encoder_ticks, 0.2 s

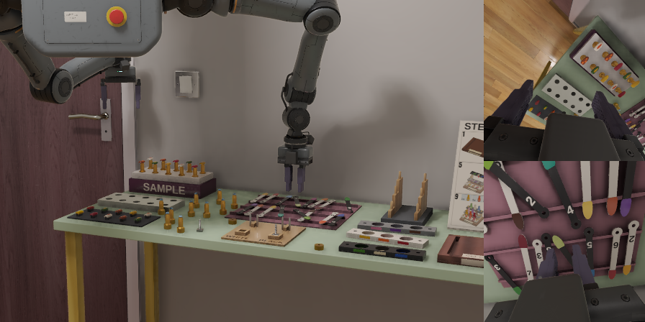R joints 27 85 -80 94 -38 -8 -57, 247 -554 64, 0 0 -100, 47 88 0, 26. L joints 34 -16 -30 76 12 -114 22, 533 -44 283, 0 0 -100, 0 -100 0, 94. Torso joints 668. Base. Camera -1977 -113 582, 97 -12 -19, -13 -99 0
2361,3013,1140,3122,1617,1957,1403,26,2437,1867,1706,2918,2187,752,2300,94,668,0,0,2048

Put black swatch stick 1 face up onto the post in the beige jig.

2474,2959,1060,3032,1586,1990,1161,26,2436,1868,1705,2919,2187,752,2300,94,669,0,0,2048
